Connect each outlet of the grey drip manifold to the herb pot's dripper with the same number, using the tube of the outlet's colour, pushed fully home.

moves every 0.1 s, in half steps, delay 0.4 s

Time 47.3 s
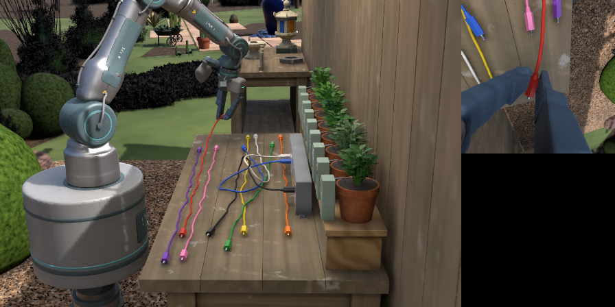C519 R488635738480597512417477551012e437523678

R551486416499560497500
R542510402501554498500
R534526395500548500500
R527540399498540499500
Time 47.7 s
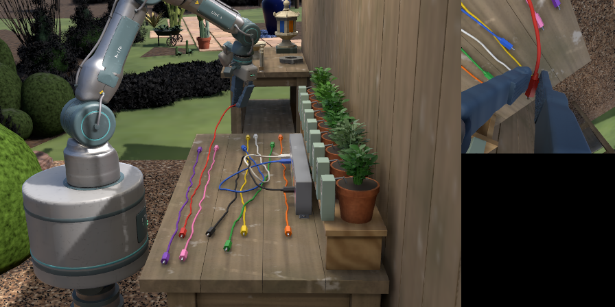C519 R502623730487597520449476583012e436520671

R522548408498532499500
R520558418498522499500
R521566429498514499500
R518566445
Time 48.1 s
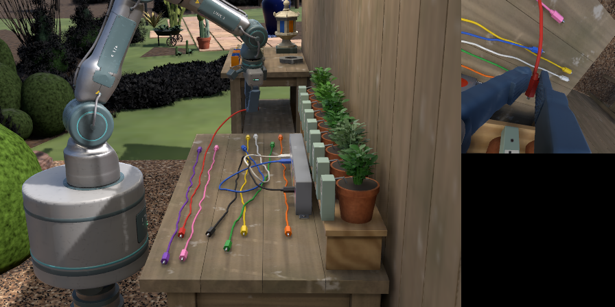C519 R512624710496597523487476596012e436518662

R514558458499502497500
R508544469
R506530477
R502514486
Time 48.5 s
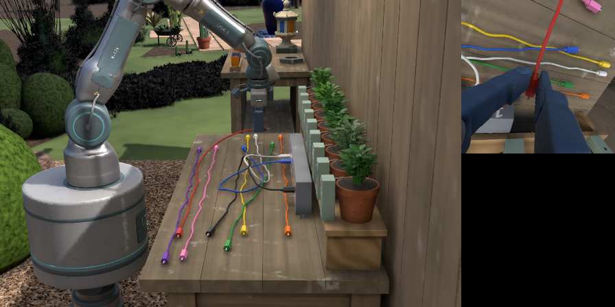C519 R517637692500597523505477597012e441520657

hold
hold
hold
hold
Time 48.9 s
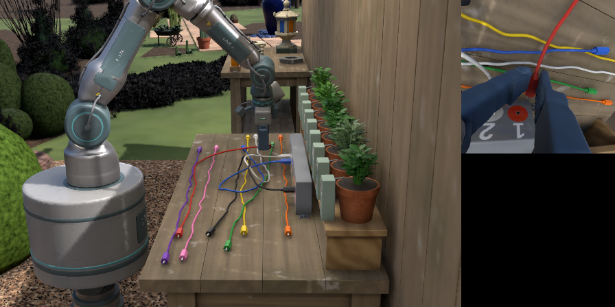C519 R520647685501597523506477597012e447523655

R500498500
R513502498
R527508496
R533508494
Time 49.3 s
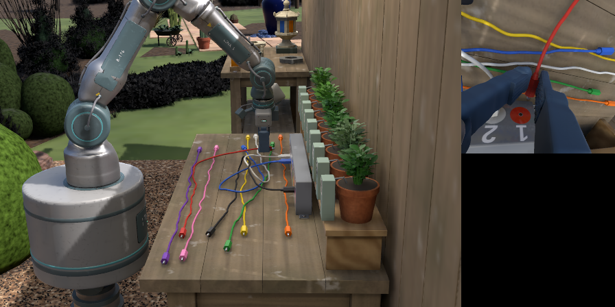C519 R520648685501597523506477597012e448523655

R531506495
R529502495
R527500496
R520498496
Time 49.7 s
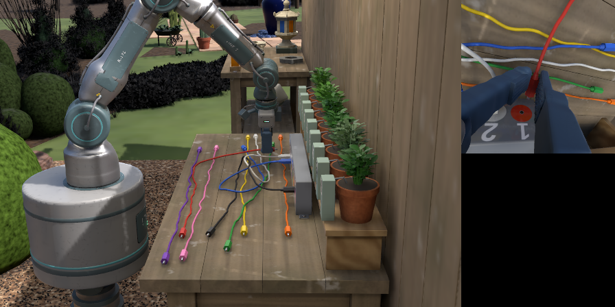C519 R523649684501597523506477597012e451525656

R511498497
R511498499
R513498498
R518498497
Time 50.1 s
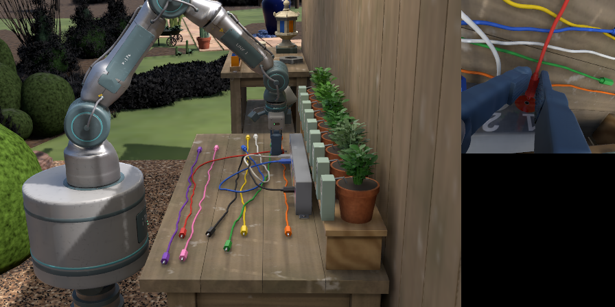C519 R530651684501597523506477597012e455528656

R524498497
R528498497
R533498496
R533498496
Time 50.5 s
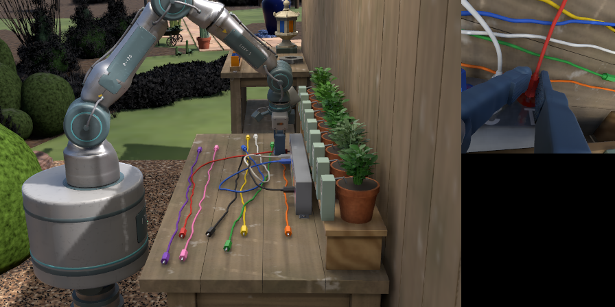C519 R532651684501597523506477597012e457530656

R526498498
R513498498
R504498499
R498498499
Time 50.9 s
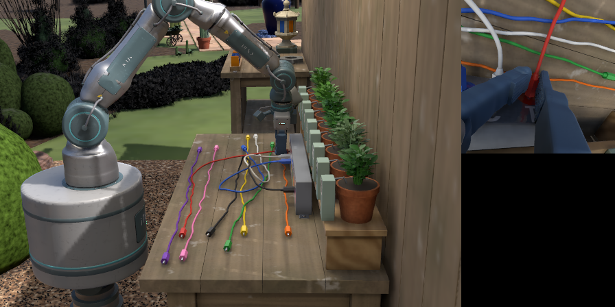C519 R533651684499597523506477597012e459531656

R494498498
hold
hold
R492496498
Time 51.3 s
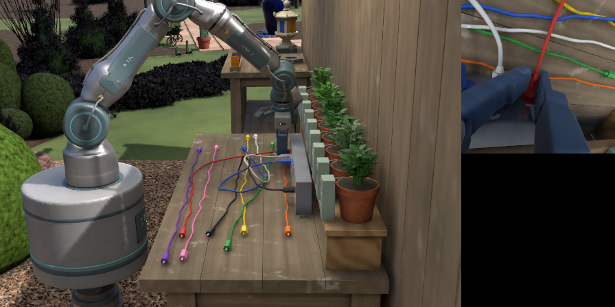C519 R534651684500597523506477597012e459531656

R492496499
hold
hold
R496496499
hold
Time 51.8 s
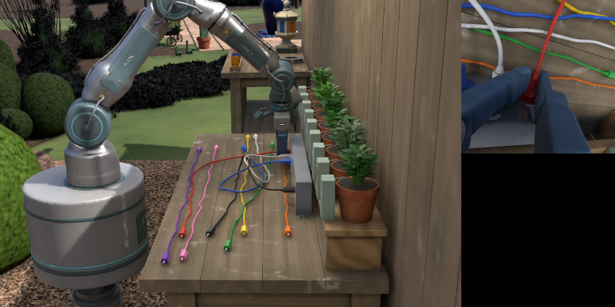C519 R534651684501597523506477597012e458530655

hold
hold
R498498499
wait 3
R498498499500500500510
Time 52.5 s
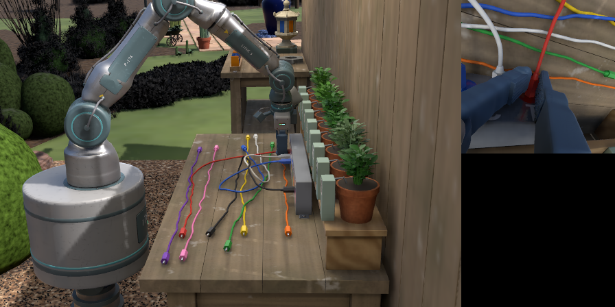C519 R534651684501597523506477597012e458530656

R494496498
R492496499
R492496498
hold
R497496497
R494492498
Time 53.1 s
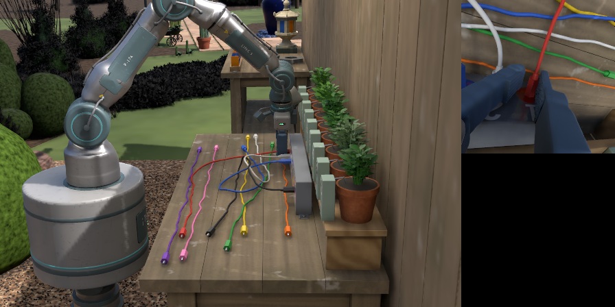C519 R534651684501597523506477597022e458530656

R487480500
R480468504500496500500
R470460515500486500500
R463460530498474499500
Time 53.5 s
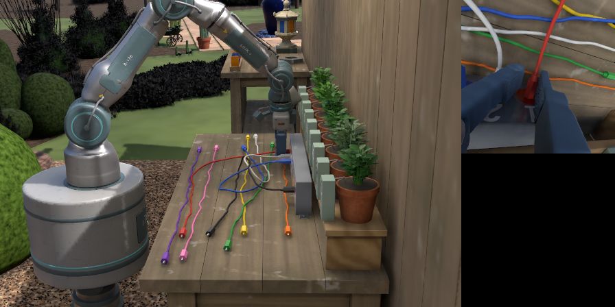C519 R533651684501597523506477597022e457530656

R460470544497460501500
R459478554497452501497
R460482558498446499500
R459482560498444499500
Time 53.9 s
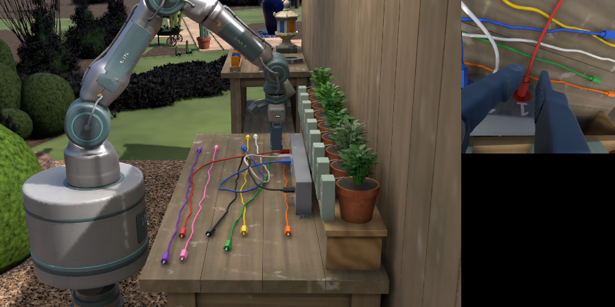C519 R528644686500597523499477597022e452526656

R464484560500444500500
R474488559500444500500
R488494557498444499500
R498500556498446499500
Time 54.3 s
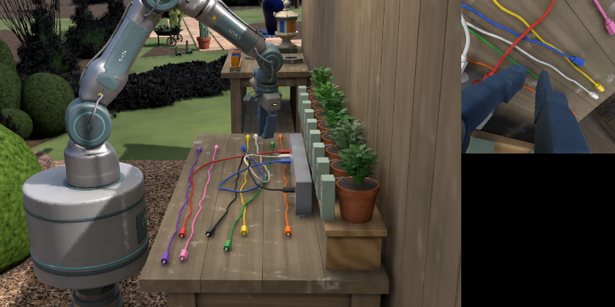C519 R520639698493598519463480591019e448524660

R510506554500446500500
R521510551500446500500
R530514550500450500500
R534514545501454498500
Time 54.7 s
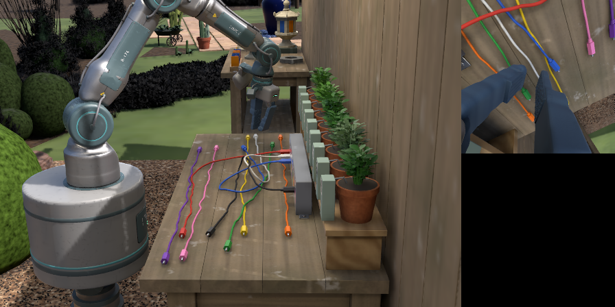C519 R515638712486598512425481564019e449527670

R529512539501460498500
R524510531501466498500
R518508523501474498500
R512504514501482498500
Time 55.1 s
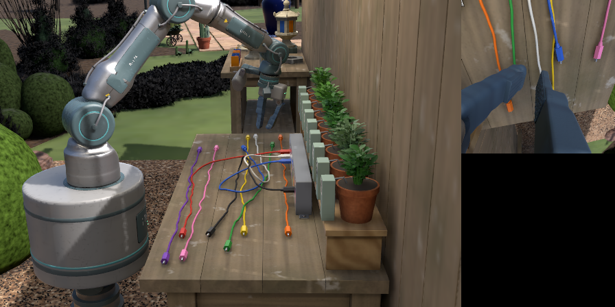C519 R522641724482598506407481531019e457536678

R504500506
R500498500
hold
R499496497500500500500
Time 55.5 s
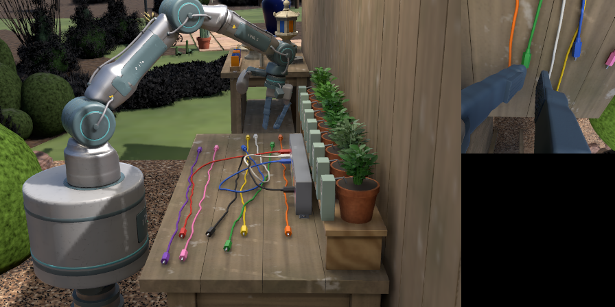C519 R526644729482598502402482510019e461542683

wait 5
R497496497
hold
hold
R497500497500500500503
R497512491
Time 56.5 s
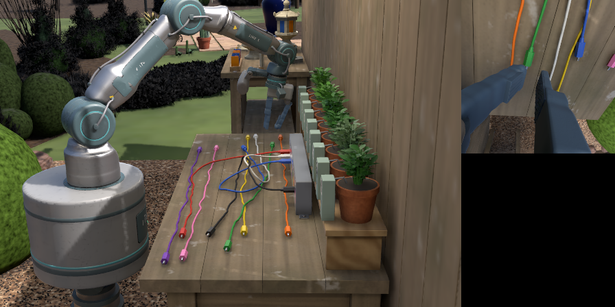C519 R526644730482598502402482510019e462543683

R497528482501500504500
R497540476500500506500
R496544473500502506500
R494540481
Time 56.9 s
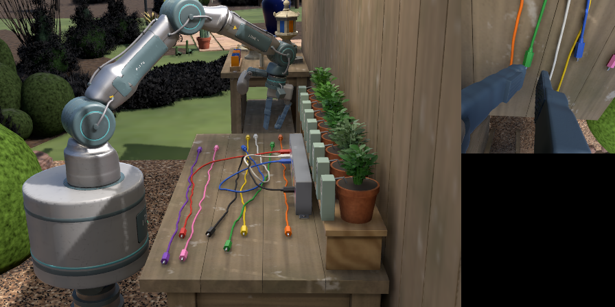C519 R526644729482598502402482510022e462543683

R496532488501500503500
R497526495
R499520497
hold
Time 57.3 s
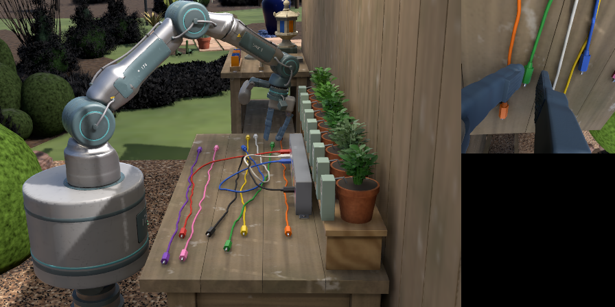C519 R526653725478598502403478511022e465546683

hold
hold
R499502497500500500478
hold
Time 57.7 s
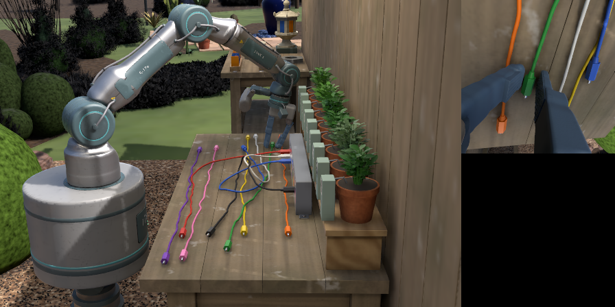C519 R526658724477597502403477510022e467548683

hold
R496500499
hold
hold
hold
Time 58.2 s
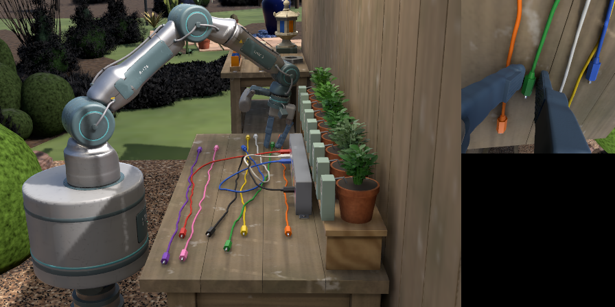C519 R526659724477597502403477510013e467548683

hold
R490484499
R480468498500502500500
R472448495501508498500
R468442489500518500500
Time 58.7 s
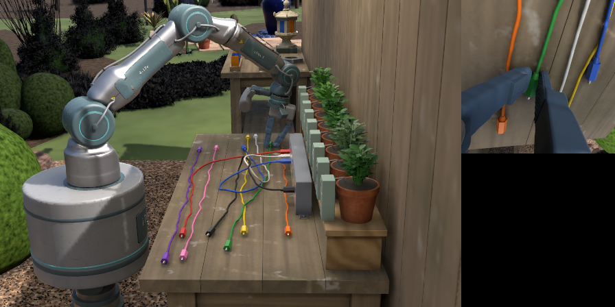C519 R526659724477597502403477510012e467548683

R468452481500532500500
R473468474502546501500
R476474469502554501500
R475474467499558502500
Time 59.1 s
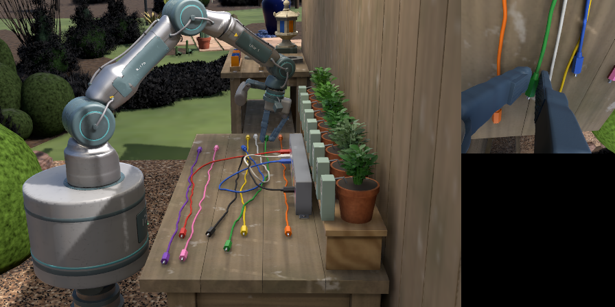C519 R521651723478598503404478515012e463543681

R475474467499560502500
R474476464500558500500
R475476460500558500500
R476476452500558500500
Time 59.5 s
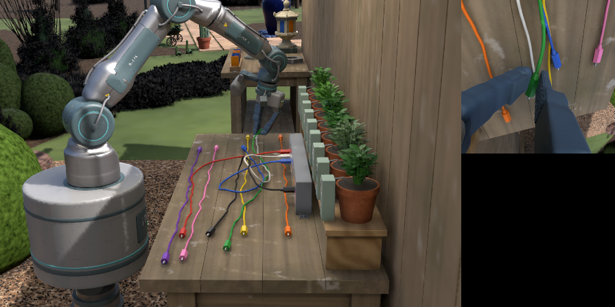C519 R516645718481597511415478547012e456534675

R478478432500558500500
R481484410500556500500
R485490392500546500500
R490496381498534499500
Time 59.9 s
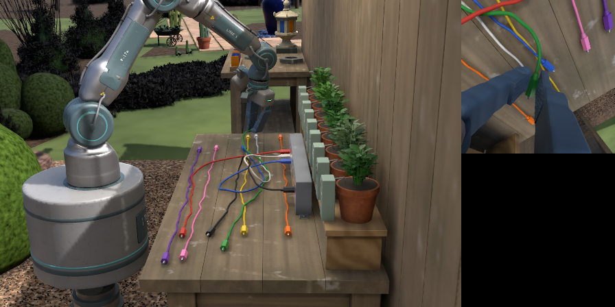C519 R511640710487597518444477580012e447525667

R496502379498528499500
R496504379498524499500
R496504383498522499500
R497504386497520501500
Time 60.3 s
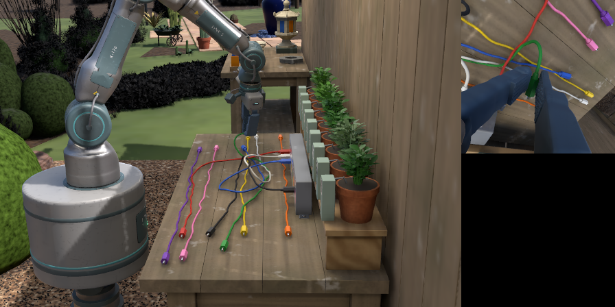C519 R508637690495597523478477595012e438518657

R502508391497516501500
R509514396498512499500
R517520403498508499500
R525526409497504501500
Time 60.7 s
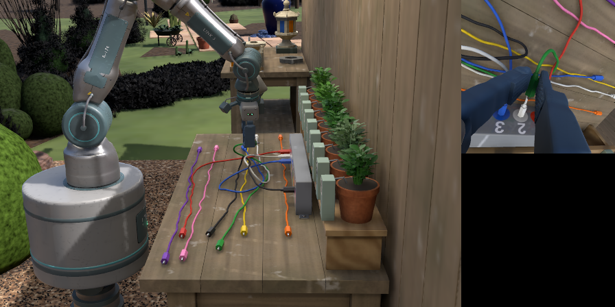C519 R508639661500597524498476597012e434516645

R529526423497502501500
R527524437
R519518454
R512512468
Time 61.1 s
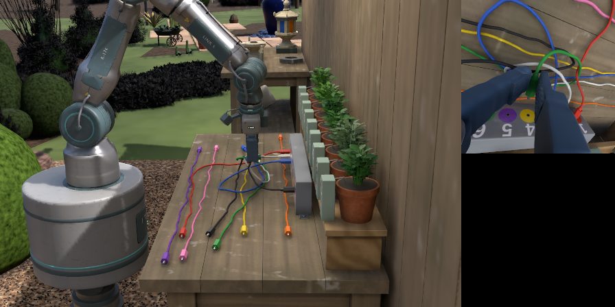C519 R512643640501597524506476597012e439518637

R507506485
R501500496
hold
hold
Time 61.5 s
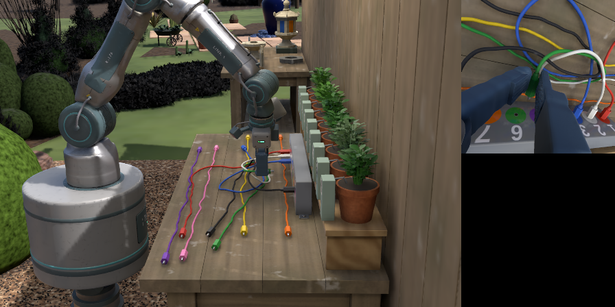C519 R516648629501597523506477597012e446522632

hold
hold
R499498502
R499498504
